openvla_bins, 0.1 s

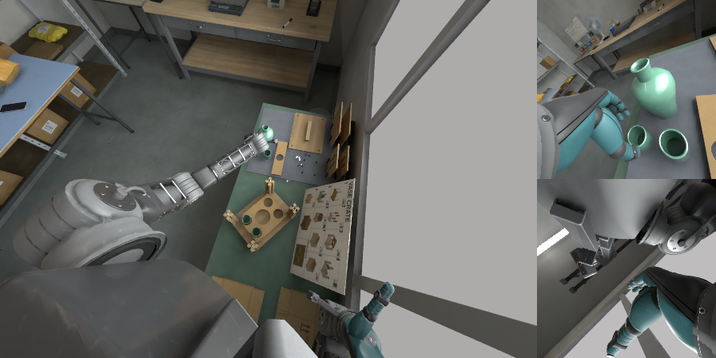R 181 207 249, 33 -83 -45, -31 35 -88, 96, tips 15 -12 123, 21 106 124, 4 106 125, -13 107 122. L -74 -174 981, 0 36 93, 43 84 -33, 57, tips 15 -11 124, 24 -83 126, 7 -83 125, -10 -40 66. Base. Head 45 69. Camera 943, 0 -36 -93

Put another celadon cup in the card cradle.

128 128 128 128 128 128 255 128 128 128 128 128 128 128 128 128 128 128 128 128 130 134 128 128 129 151 128 128 128 128 128 128 128 128 128 128 128 128 128 128 128 128 128
